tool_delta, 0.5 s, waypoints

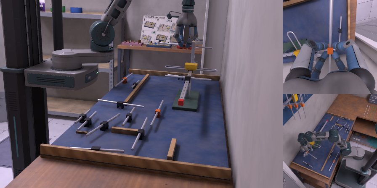R 233 225 1631, 0 100 0, 93 1 37, 24, tips 0 -21 157, 22 0 157, 0 22 157, -21 0 157. Base. Camera 445, 1 29 96, 100 -3 0

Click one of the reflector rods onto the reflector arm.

R442518512499500475485t500507497i489500495m500488495r510500495 B500500500
